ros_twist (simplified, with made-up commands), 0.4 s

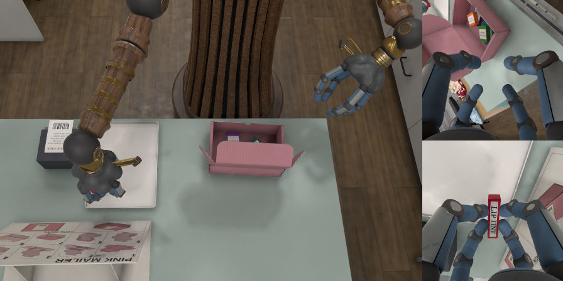R 700 -438 928, 2 -2 -100, 83 -55 3, 23, tips 0 -21 177, 24 3 177, 3 22 177, -20 -2 177. L 480 230 1035, 37 -60 -71, -86 6 -50, 60, tips 0 40 179, 40 0 179, 0 -40 179, -40 0 179. Base. Camera 1035 -171 2040, -40 4 -92, 2 100 4

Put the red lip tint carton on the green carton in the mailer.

right_twist: {linear: {x: -0.165, y: 0.177, z: 0.041}, angular: {x: -0.13, y: -0.14, z: 1.02}}
right_gripper: {position: 0.008}
right_thumb: {thumb_x: 0.003, thumb_y: 0.000, thumb_z: -0.001}
right_index: {index_x: 0.000, index_y: 0.000, index_z: 0.000}
right_middle: {middle_x: -0.008, middle_y: -0.002, middle_z: 0.000}
right_ring: {ring_x: 0.002, ring_y: 0.000, ring_z: 0.000}
left_twist: {linear: {x: -0.001, y: 0.001, z: 0.000}, angular: {x: 0.00, y: 0.00, z: 0.00}}
left_gripper: {position: 0.060}
left_thumb: {thumb_x: 0.000, thumb_y: 0.000, thumb_z: 0.000}
left_index: {index_x: 0.000, index_y: 0.000, index_z: 0.000}
left_middle: {middle_x: 0.000, middle_y: 0.000, middle_z: 0.000}
left_ring: {ring_x: 0.000, ring_y: 0.000, ring_z: 0.000}
cmd_vel: {linear: {x: 0.000, y: 0.000}, angular: {z: 0.000}}
